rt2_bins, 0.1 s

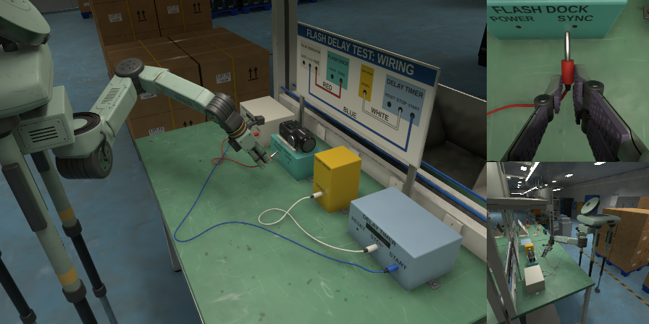R 736 -14 78, 51 0 -86, -1 -100 0, 12. Base. Camera 317 -956 720, 30 79 -53, 92 -39 -7

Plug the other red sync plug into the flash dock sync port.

0 130 127 126 128 143 128 255 128 128 128
